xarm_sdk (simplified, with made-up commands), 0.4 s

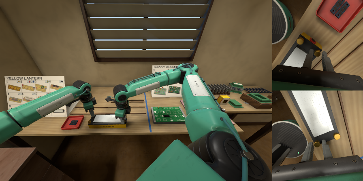R 466 -217 70, 0 0 -100, 65 -76 0, 25. L 641 -75 70, 0 0 -100, 99 -14 0, 25. Base. Camera 126 -55 547, 66 -50 -56, -61 -80 0
right.set_servo_cartesian([465.8, -217.4, 69.7, -179.8, -0.1, 40.9])
right.set_gripper_position(189)
left.set_servo_cartesian([641.1, -74.7, 69.9, 179.9, 0.1, 82.2])
left.set_gripper_position(191)
base.move(0.0, 0.0, 0.0)

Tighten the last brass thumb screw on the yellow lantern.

right.set_servo_cartesian([465.6, -216.5, 70.1, -179.8, 0.3, 96.2])
left.set_servo_cartesian([640.9, -74.4, 69.5, 180.2, 0.5, 137.9])
